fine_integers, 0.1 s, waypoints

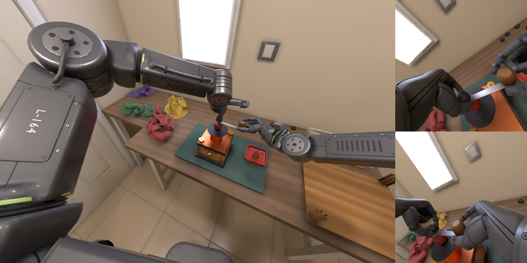R 545 -84 229, 22 91 -36, 97 -24 0, 18, tips 13 18 104, 13 61 105, 5 36 62, -8 34 56, -18 33 50. L 568 -2 235, -1 0 -100, -100 4 1, 12, tips 14 -21 104, 13 -53 105, 6 -37 57, -8 -33 52, -17 -33 47. Base. Camera 135 13 576, 70 13 -70, 18 -98 0
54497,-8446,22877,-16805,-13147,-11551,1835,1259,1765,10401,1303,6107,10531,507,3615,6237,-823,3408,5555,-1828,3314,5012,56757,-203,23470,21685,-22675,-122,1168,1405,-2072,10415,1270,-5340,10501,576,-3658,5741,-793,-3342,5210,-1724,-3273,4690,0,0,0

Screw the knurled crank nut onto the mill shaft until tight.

54512,-8426,22916,-16797,-13140,-11536,1705,1225,1779,10472,1297,6113,10528,572,3706,6140,-806,3386,5478,-1814,3316,5022,56525,-42,23470,9513,-29952,7,0,1282,-3180,10212,1451,-4204,10126,577,-3658,5466,-791,-3336,4988,-1728,-3275,4420,8,-12,3
